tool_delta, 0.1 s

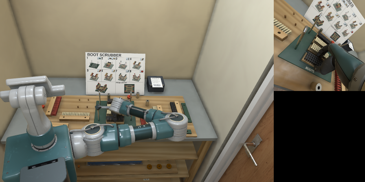R -65 925 848, 1 100 0, -6 0 100, 38, tips 15 20 125, 24 72 125, 6 74 125, -10 43 56, -22 42 51. Base. Camera 996, 5 64 77, 100 -7 0

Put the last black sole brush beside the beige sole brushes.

R500500490500501500495t501508499i500496499m500496499r500497510l501497508 B500500500
